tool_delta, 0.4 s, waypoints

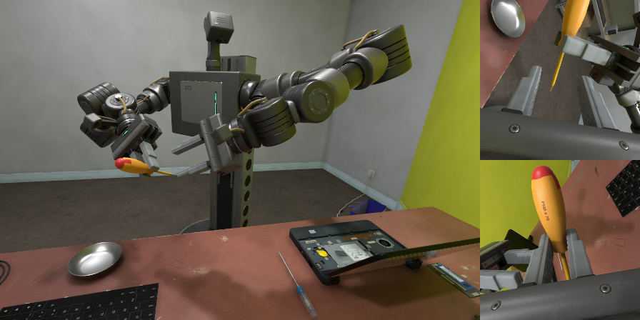R -182 172 428, 54 46 -70, -69 73 -5, 17. L -117 158 443, -87 47 14, -33 -76 56, 44. Camera 389, 2 32 95, 100 -5 0

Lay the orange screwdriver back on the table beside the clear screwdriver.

R500499501499500512483 L498498502499500501500
